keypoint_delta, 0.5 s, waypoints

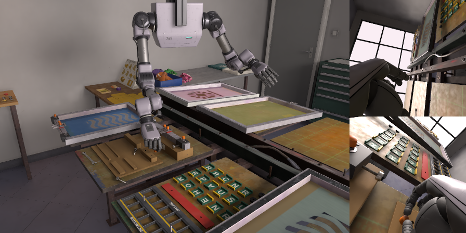R -96 623 1144, 0 100 0, 43 0 -90, 1, tips 15 34 108, 22 55 110, 5 44 64, -12 42 57, -28 39 52. L 516 386 1465, 62 74 -28, 13 26 96, 96, tips 15 12 123, 26 -105 124, 5 -106 125, -16 -106 122, -40 -102 103. Base. Camera 668, 0 36 93, 100 0 0

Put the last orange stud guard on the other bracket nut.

R467436513502499496499499504t501506498i500495497m500500500r500501499l500500500 L500500500 B500500500
